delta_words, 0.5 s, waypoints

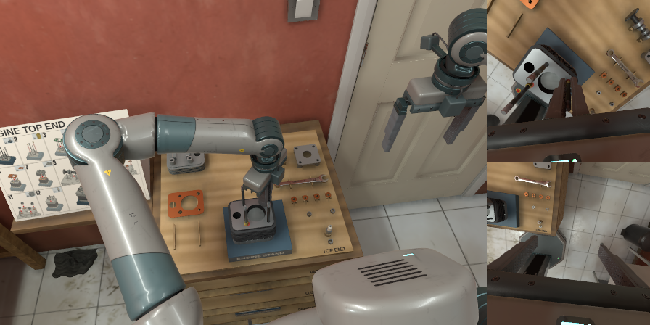R 351 634 506, 0 100 0, 99 0 12, 128. L 22 866 504, 0 100 -1, 54 0 84, 10. Base. Camera 1017, -3 81 59, 100 4 0

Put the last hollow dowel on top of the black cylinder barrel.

R right 0 tipaway 0 L down 3 tipaway 0 close 3 B500499500
